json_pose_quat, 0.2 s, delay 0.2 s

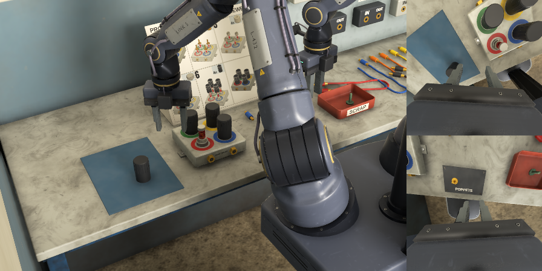R 399 -118 154, 0 0 -100, 15 -99 0, 24. L 488 260 133, 0 -1 -100, -59 -81 0, 54. Base. Camera -525 679 860, 73 -37 -57, -48 -88 -5
{"right": {"position": [0.399, -0.118, 0.154], "rotation": [0.000, 0.997, 0.077, -0.002], "gripper": 0.024}, "left": {"position": [0.488, 0.260, 0.133], "rotation": [0.003, 0.950, -0.311, 0.003], "gripper": 0.054}, "base": [0.000, 0.000, 0.000]}

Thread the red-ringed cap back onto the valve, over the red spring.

{"left": {"position": [0.487, 0.343, 0.118], "rotation": [0.002, 0.950, -0.311, 0.003]}}
